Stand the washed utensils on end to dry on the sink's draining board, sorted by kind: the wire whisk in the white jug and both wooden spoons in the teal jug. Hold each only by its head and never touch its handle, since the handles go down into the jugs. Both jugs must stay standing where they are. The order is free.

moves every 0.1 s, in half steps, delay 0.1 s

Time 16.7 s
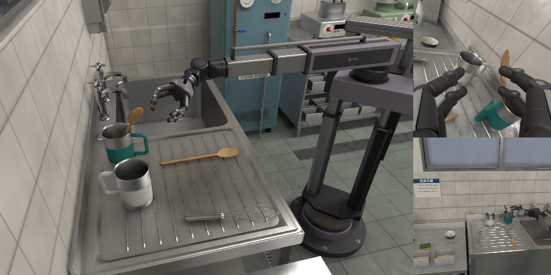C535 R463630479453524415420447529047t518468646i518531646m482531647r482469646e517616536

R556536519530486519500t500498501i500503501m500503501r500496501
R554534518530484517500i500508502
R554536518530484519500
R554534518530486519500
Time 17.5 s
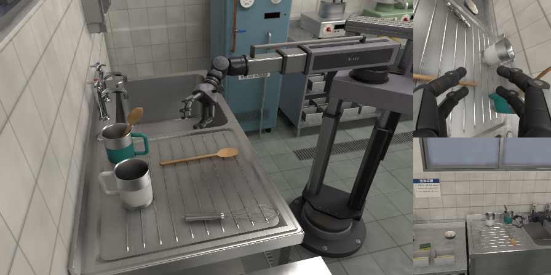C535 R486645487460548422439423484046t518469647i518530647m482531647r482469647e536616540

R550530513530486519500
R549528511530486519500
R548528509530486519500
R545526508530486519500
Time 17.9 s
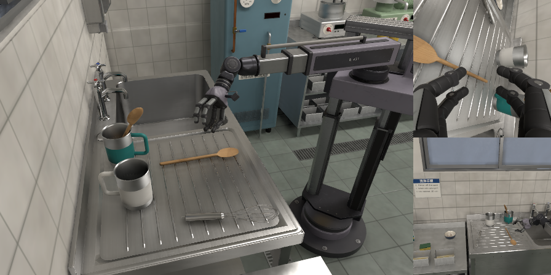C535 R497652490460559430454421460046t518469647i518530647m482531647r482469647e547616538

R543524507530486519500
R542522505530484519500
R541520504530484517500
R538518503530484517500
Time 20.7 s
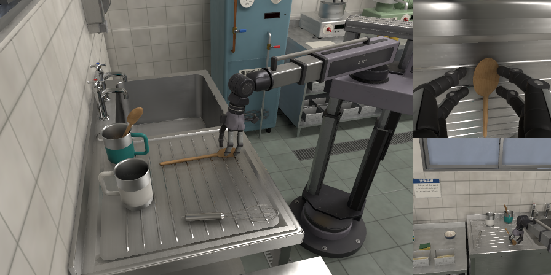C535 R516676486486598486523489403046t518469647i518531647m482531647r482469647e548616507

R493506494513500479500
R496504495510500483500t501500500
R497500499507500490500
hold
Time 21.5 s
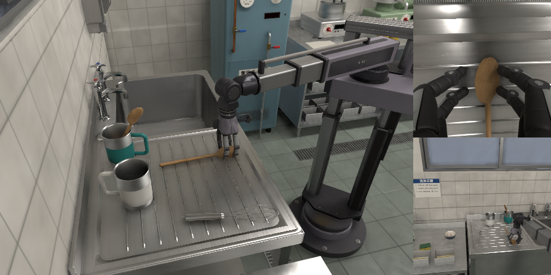C535 R515677485501600495522495403046t519469647i518531647m482531647r482469647e536616499

Rt500505500m500495500r500505500
Rt500505500i500495500m500495500r500505500
Rt500505500i500495500m500494500r500505500
Rt500505500i500495500r500505500
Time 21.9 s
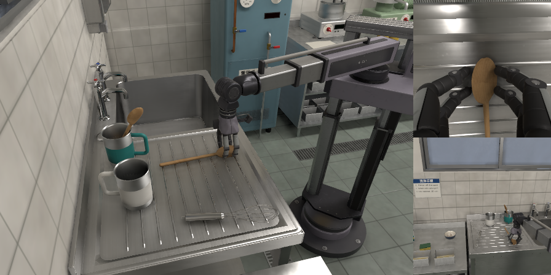C535 R515677485501600495522495403033t518476647i518525646m482525647r482476647e536616499

Rt500505500i500495500m500494500r500505500
Rt500505500i500496500m500494500r500505500
Rt500505500i500496500m500494500r500505500
Rt500499500i500495500m500494499r500505500
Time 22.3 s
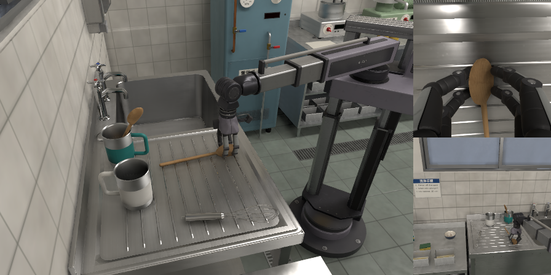C535 R515677485501600495522495403023t518481647i518520646m482521647r482481647e536616499

Rt500498500m500493499r500505500
Ri500496500m500494499r500505500
Ri500496501m500500499r500500499
Ri500496500m500502500r500499500
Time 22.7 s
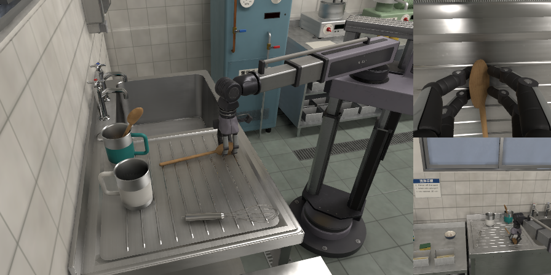C535 R515677485501600495522495403019t518480647i518515646m482515647r482485647e536616499

Ri500495500
Rt500507498i500492496m500491497r500510497
hold
Rt500506498i500494497m500491497
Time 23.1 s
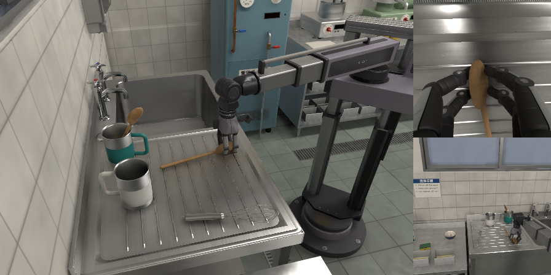C535 R515677485501600495522495403007t518485645i518508644m482511645r482490645e536616499

Rt500504499i500495499m500493499r500507498
Rt500504499i500495499m500493498r500508498
R500500500497500499500t500504499i500494498m500491497r500509497
R500500500488500499500t500505498i500493497m500490496r500510496
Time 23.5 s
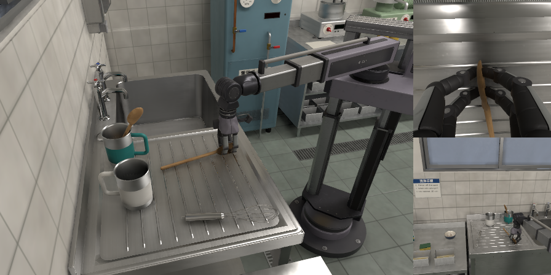C535 R515677485501600495522495403002t518488645i518505644m482509645r482492645e536616499

R500498500478500499500t500505498i500492496m500489495r500511495
R502492499470500500500t500506498i500491496m500488495r500513494
R499486498468500501500t500507497i500490495m500487494r500514493
R500482496465500500500i500489495m500485493r500515493
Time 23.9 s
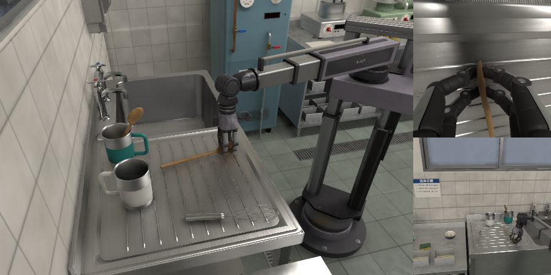C535 R515676485501598478522478405000t518489645i518505644m482509645r482492645e537616507

R499476494464500498500t500508496i500488494m500484492r500516492
R501472493464500498500t500509496i500486493m500483491r500517491
R500468491465500500500i500485492m500482490r500518490
R500468491468500501500t500510495i500484491m500481490r500519489
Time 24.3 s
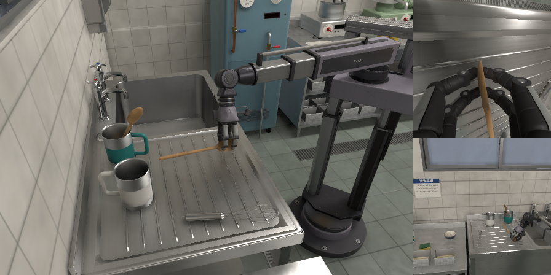C535 R515669482502587451522452415000t518489644i518505644m482508645r482492645e537616521

R500470489474500501500t500511495i500483491m500480489r500520489
R499480494485500500500t500512494i500482490m500479488r500521488
R499492498494500501500t500513494i500481489m500478488r500522488
Ri500480489m500476487r500523487
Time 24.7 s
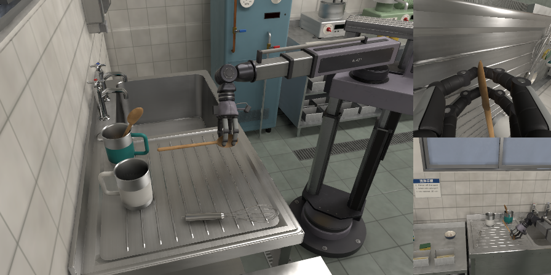C535 R515665480502580440522441422000t518489644i518504643m482508644r482493644e537616525

Rt500514493i500479488m500475486r500524486
R500498500499500498500t500515493i500478487m500474485r500526485
R494488501490502493500t500516492i500477486m500473484r500527484
R485476505481504487500i500476485m500472483r500528483
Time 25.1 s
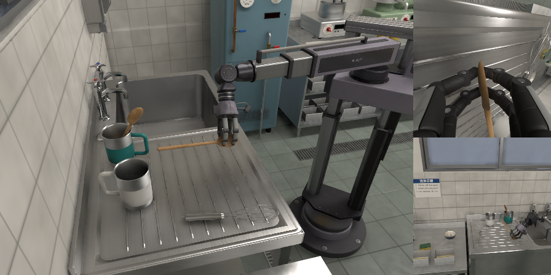C535 R514664480503578438520438424000t518490644i518504643m482508644r482493644e536616526

R477466508475506483500t500517491i500475484m500471482r500529482
R473458508471506480500t500518490i500474483m500470481r500530481
R473452508471506478500i500473482m500470480r500530480
R471450509470506476500t500519489i500472481m500469479r500531479
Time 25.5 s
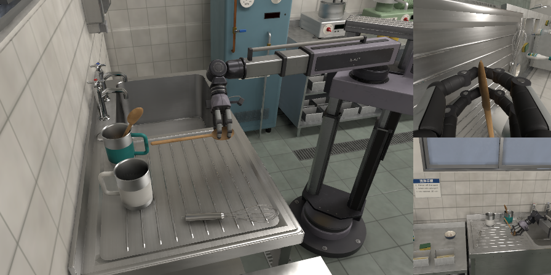C535 R509655482510563423507423437000t518490644i518504643m482508644r482493644e527616534

R469446509470508476500t500520489i500471480m500468478r500532478
R467444510472508477500i500470479m500467477r500533478
R466442513473506475500t500521488i500469478m500466476r500534477
R466442513473506475500i500468477m500465475r500534476
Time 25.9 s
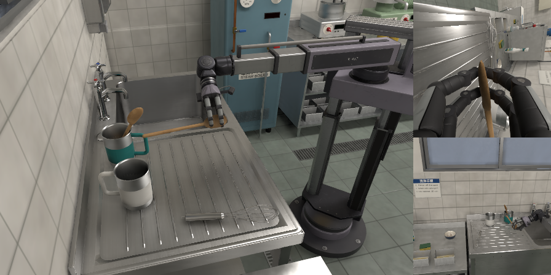C535 R503644483515546412491412452000t518490644i518504643m482508644r482493644e520616540

R464442514472506475500t500522487i500467476m500464474r500535475
R463442514473506475500t500523486i500467475m500463473r500536474
R460442513474508472500t500524486i500466474m500462472r500537473
R458444514474508472500
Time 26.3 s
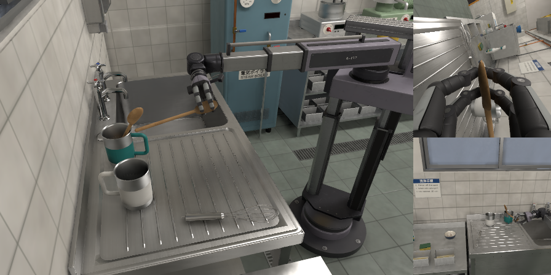C535 R495631486517525405472409471000t518490644i518504643m482508644r482493644e510616547

R458446514477506473500
R456448515479506472500
R456450513481506471500
R456452513482506471500
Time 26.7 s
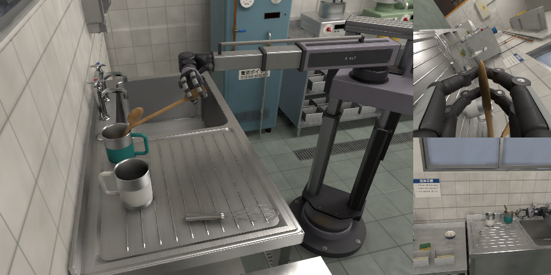C535 R485618490516503401449415489000t518490644i518504643m482508644r482493644e500616553

R454456514482506471500
R452458515484506470500
R453462517485504472500
R451462518487504471500
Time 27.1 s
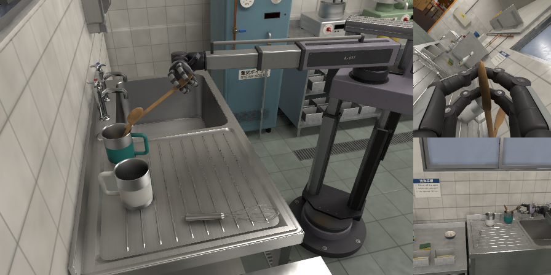C535 R476610492512490401433426500000t518490644i518504643m482508644r482493644e494616555

R449466518486504469500
R448468517486502469500
R448474517487502471500
R445474520489502470500
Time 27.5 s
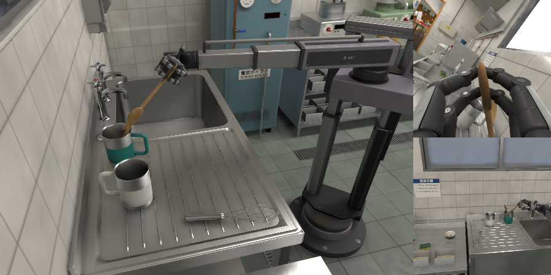C535 R465603496506478403418443507000t518490644i518504643m482508644r482493644e487616557

R446476522491500469500
R445478520491498469500
R443480519491498471500
R443482519492498473500
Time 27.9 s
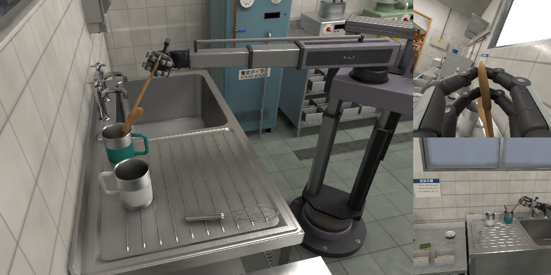C535 R451597501500470405406466510000t518490644i518504643m482508644r482493644e476616561

R441486520493496470500
R442488517494494472500
R441488515494494472500
R440490514494494472500
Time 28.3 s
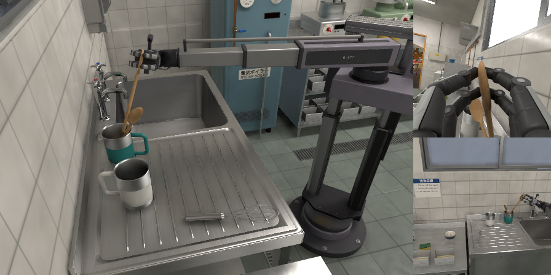C535 R440595505498466406401485508000t518490644i518504643m482508644r482493644e467616563

R437492511496492471500
R438496508497490473500
R437498506499490472500t500523486i500466473m500462471
R436498504499490472500
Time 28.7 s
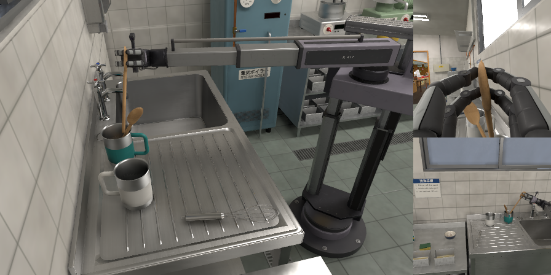C535 R426593507496463407400506501000t518490644i518504643m482508644r482493644e455616564

R436500500501488473500
R437504495501488473500
R439508490504488474500
R445516481507486477500
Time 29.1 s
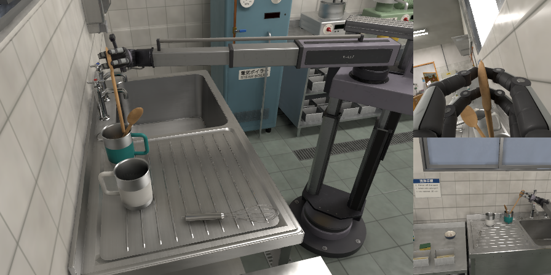C535 R412594507497464407404526493000t518490644i518504643m482508644r482493644e441616565

R463528466515488485500
R486538454521492493500
R513538450521496504500
R531538456521500513500
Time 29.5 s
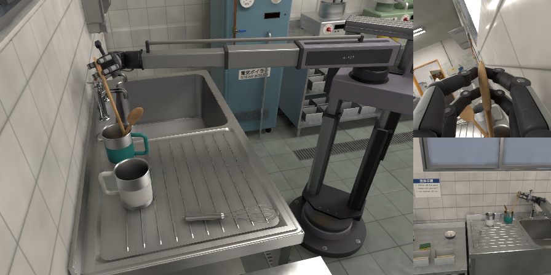C535 R406601499502475403408536489000t518490644i518504643m482508644r482493644e430616560

R539534465519502518500
R540530471515502519500
R539528474513504518500
R537524479511504519500
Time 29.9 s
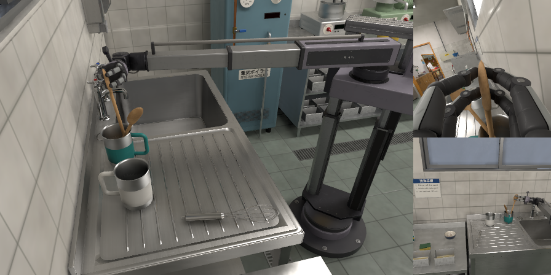C535 R414608491503488401403525494000t518490644i518504643m482508644r482493644e436616554

R537520484509504520500
R533518485508504518500
R531518486508504518500
R532516488508504518500
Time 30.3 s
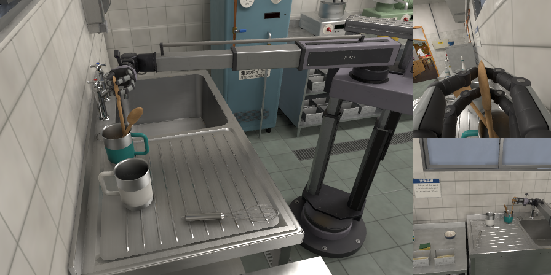C535 R423613487500496400400510499000t518490644i518504643m482508644r482493644e447616550

R531516491506504519500
R530514493506504519500
R526512495506502517500
R522508495504502514500
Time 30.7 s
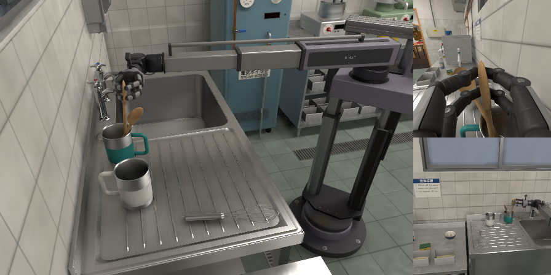C535 R429616486498501400400496502000t518490644i518504643m482508644r482493644e455616549

R512506497t500523487m500462470r500536474
hold
R498502501500500500500
hold
Rt500518491i500472481m500469479r500529482
